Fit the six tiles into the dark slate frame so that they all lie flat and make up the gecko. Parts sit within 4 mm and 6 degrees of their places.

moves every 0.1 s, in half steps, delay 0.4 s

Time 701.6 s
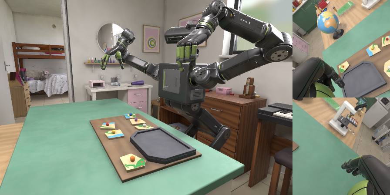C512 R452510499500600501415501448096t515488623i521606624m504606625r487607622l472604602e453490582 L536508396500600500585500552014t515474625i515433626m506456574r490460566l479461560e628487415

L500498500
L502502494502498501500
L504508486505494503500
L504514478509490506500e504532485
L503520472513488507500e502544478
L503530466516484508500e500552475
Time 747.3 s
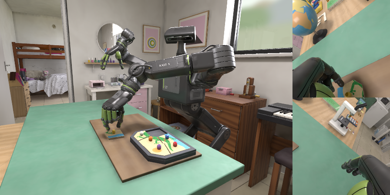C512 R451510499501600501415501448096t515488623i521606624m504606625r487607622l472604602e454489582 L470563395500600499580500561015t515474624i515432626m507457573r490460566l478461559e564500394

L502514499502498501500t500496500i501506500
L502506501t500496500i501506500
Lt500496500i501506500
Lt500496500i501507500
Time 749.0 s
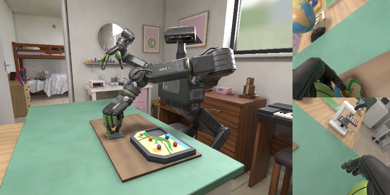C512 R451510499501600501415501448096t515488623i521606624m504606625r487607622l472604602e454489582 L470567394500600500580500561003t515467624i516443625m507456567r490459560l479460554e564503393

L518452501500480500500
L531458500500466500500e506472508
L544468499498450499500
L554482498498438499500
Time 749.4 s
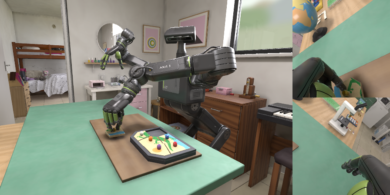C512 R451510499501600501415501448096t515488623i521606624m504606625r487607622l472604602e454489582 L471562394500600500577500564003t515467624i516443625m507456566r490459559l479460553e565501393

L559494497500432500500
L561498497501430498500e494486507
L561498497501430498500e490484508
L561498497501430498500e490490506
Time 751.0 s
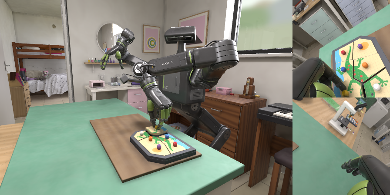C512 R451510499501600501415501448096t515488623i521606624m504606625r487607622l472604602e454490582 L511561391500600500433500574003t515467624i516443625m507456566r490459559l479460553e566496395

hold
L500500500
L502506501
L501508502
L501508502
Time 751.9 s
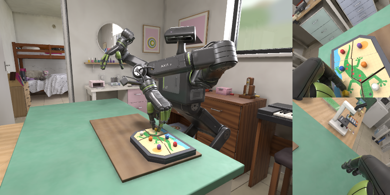C512 R451510499501600501415501448096t515488623i521606624m504606625r487607622l472604602e454490582 L511563391500600498433501574003t515467624i516443625m507456566r490459559l479460553e565497394

L500496500t500499500i500501500
Lt500501500i500499500
L501496502t500503500i500497500
L501492502t500505500i499495500
L502488501t500508500i499490500m500500502r500500502l500500502
L502478501t500504500i499492500r500502503
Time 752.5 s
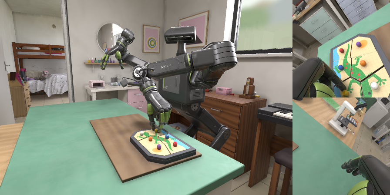C512 R451510499501600501415501448096t515488623i521606624m504606625r487607622l472604602e454490582 L511564391500600498433501574003t515467624i516442626m507456566r490459559l479460553e565497394

L501468502r500502503
L502454507500504500500i500499500m500500502r500501503l500500502e508472508
L505442512500510500500e514454516
L510434523500520500500m499500502r500500502l500500502e523454516
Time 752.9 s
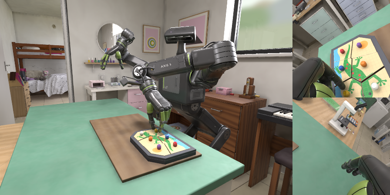C512 R451510499501600501415501448096t515488623i521606624m504606625r487607622l472604602e454490582 L511562391500600498433501574013t515474624i515435626m507456567r490459560l478460554e565496395

L514432533500528500500m499500502r500500502l500500502e529456516
L517436539500536500500m500500502e535456517
L517446546500540500500m500500502r500499501l501501502e537466516
L517456546500540500500m500500502
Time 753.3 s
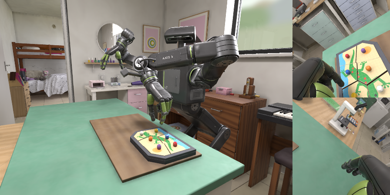C512 R451511499501600501415501448096t515488623i521606624m504606625r487607622l472604602e454490582 L511551393499600498437501577015t515474624i515432626m507456569r490460564l478460557e569488397

L515466539500536500500m500500502
L511478530500526500500m500500502
L507488520500518500500
L504494509
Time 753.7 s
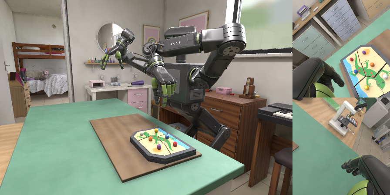C512 R451511499501600501415501448096t515488623i521606624m504606625r487607622l472604602e454490582 L514538402499600498461501592015t515474624i515432626m506457572r491460566l479460559e577481400

L501496502500502500500
hold
hold
hold
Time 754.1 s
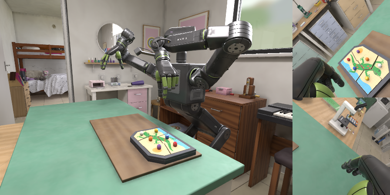C512 R451510499501600501415501448096t515488623i521606624m504606625r487607622l472604602e454490582 L516534408498600499478501598015t515474624i515432626m506457574r491460566l479461560e580481401

hold
hold
hold
hold
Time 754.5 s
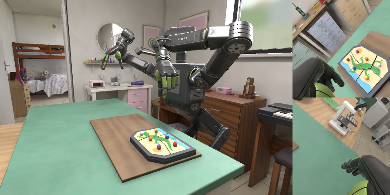C512 R451510499501600501415501448096t515488623i521606624m504606625r487607622l472604602e454490582 L516534408498600499479501598015t515474624i515432626m506457574r491460566l479461560e580481401

hold
hold
hold
hold
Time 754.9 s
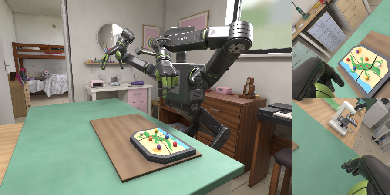C512 R451510499501600501415501448096t515488623i521606624m504606625r487607622l472604602e454490582 L516534408498600499478501598015t515474624i515432626m506457574r491460566l479461560e580481401

done
